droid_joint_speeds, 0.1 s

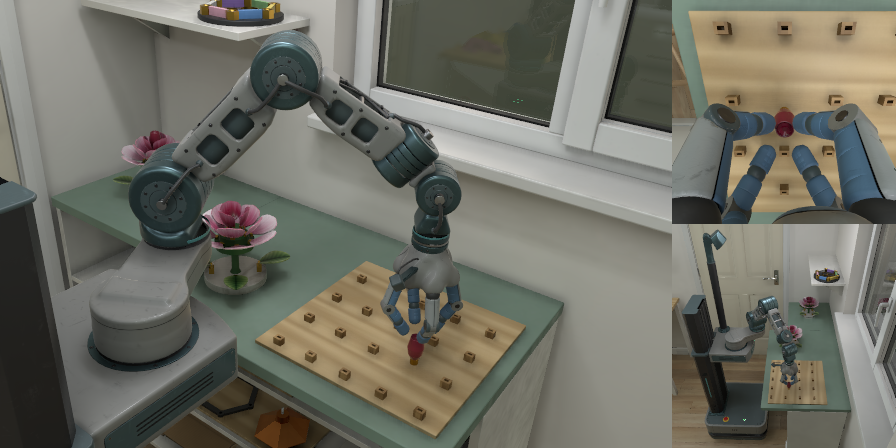R joints -30 86 35 99 0 47 -101, 432 -258 93, 0 0 -100, 71 71 0, 32, tips 0 -25 157, 26 0 157, 0 26 157, -26 0 157. Torso joints 578. Base. Camera -416 -664 771, 73 51 -47, 59 -81 4

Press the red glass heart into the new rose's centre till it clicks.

[0.00, 0.00, 0.00, 0.00, 0.00, 0.00, 0.00, 0.80, 0.000, 0.000, 0.000, 0.000, 0.000, 0.000, 0.000, 0.000, 0.000, 0.000, 0.000, 0.000, 0.000, 0.000, 0.000, 0.00]
